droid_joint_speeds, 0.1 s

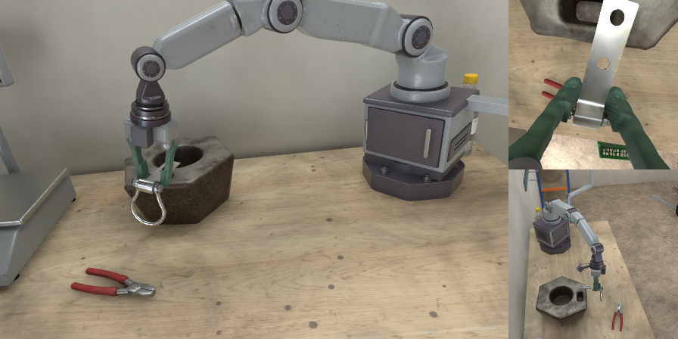R joints 24 69 39 -8 64 129, 546 -273 174, 9 -18 -98, -49 85 -20, 28. Camera 844 329 509, -60 -64 -47, -69 72 -10

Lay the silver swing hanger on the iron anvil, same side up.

[0.34, -0.10, 0.25, 0.44, 0.34, 0.21, 1.00]
